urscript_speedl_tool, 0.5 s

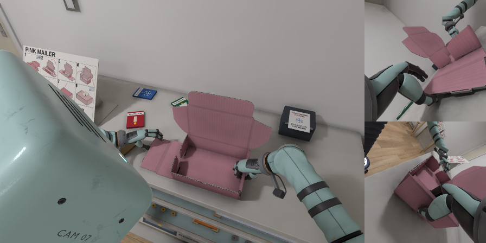R 186 648 448, 7 97 23, -90 -3 43, 3, tips 14 32 102, 19 47 104, 4 49 104. L -120 659 614, 69 71 16, -69 71 -17, 46, tips 13 -10 105, 17 -69 105, 4 -69 105. Base. Camera 691, -2 67 75, 100 3 0

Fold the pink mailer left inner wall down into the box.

speedl(in_tool([-0.008, 0.000, 0.032, 0.04, 0.41, 0.00]), a=5) # right
rq_move(255) # right
set_thumb([0.000, 0.000, 0.000]) # right
set_index([0.000, 0.000, 0.000]) # right
set_middle([0.000, 0.000, 0.000]) # right
speedl(in_tool([0.000, 0.000, 0.000, 0.00, 0.00, 0.00]), a=5) # left
rq_move(110) # left
set_thumb([0.000, 0.000, 0.000]) # left
set_index([0.000, 0.000, 0.000]) # left
set_middle([0.000, 0.000, 0.000]) # left
set_base([0.000, 0.000, 0.000])
